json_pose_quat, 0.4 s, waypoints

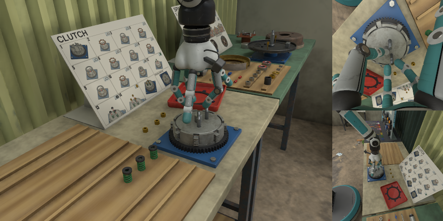R 570 -14 117, 0 0 -100, 100 -8 0, 31, tips 0 -23 146, 113 -37 129, 14 19 147, -14 19 146, -113 -37 129. Camera 331 532 398, 46 -76 -45, -87 -49 -6
{"arm": {"position": [0.570, -0.014, 0.117], "rotation": [0.001, 0.735, 0.678, 0.000], "gripper": 0.031, "thumb": [0.000, -0.023, 0.146], "index": [0.113, -0.037, 0.129], "middle": [0.014, 0.019, 0.147], "ring": [-0.014, 0.019, 0.146], "little": [-0.113, -0.037, 0.129]}}

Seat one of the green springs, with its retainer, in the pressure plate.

{"arm": {"position": [0.620, 0.141, 0.108], "rotation": [0.002, 0.755, 0.656, 0.000], "gripper": 0.032, "index": [0.112, -0.036, 0.130], "middle": [0.014, 0.020, 0.146], "ring": [-0.015, 0.019, 0.146], "little": [-0.113, -0.036, 0.130]}}
